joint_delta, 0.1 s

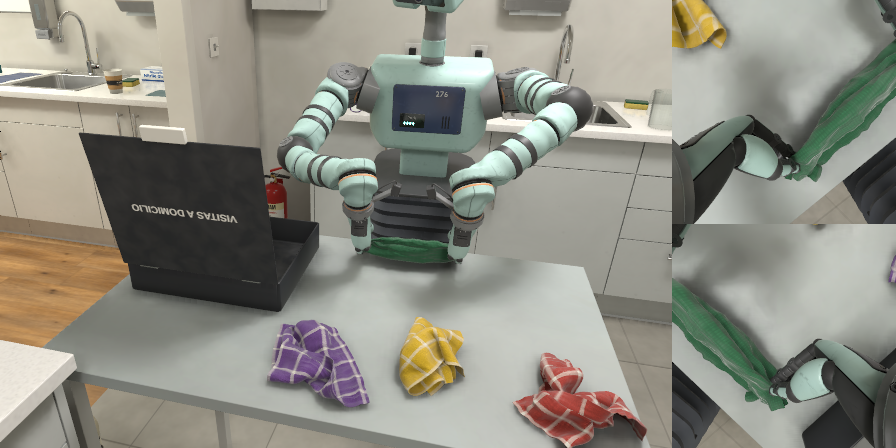R joints 65 28 -45 73 128 -143 106, 468 -102 58, -80 0 -60, 60 0 -80, 0, tips 12 33 105, 18 42 105, 4 41 106. L joints 98 37 -104 74 146 -88 72, 466 95 59, -80 0 -59, -59 0 80, 0, tips 13 -30 105, 19 -41 105, 4 -39 105. Torso joints 250. Base. Camera 1502 36 598, -88 -18 -43, -20 98 1

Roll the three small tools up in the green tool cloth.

R521497475453533507478501t502520492i498487494m501494497 L491480502452545454489500t501479491i497512495m500505497 B500500500
